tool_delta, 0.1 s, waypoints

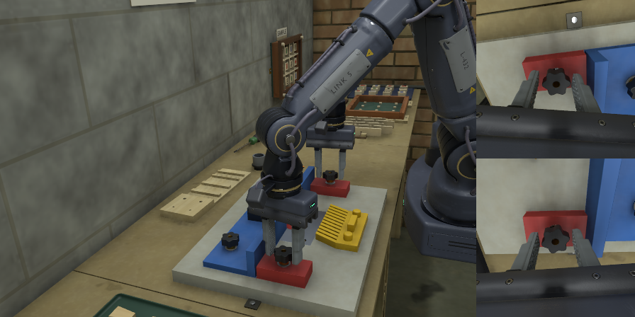R 205 425 990, 0 100 0, -94 0 35, 44. L 54 426 650, 0 100 0, -80 0 59, 44. Base. Camera 503, -2 35 94, 100 6 0

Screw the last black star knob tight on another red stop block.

R500500500500500448500 L499500500500500448500 B500500500
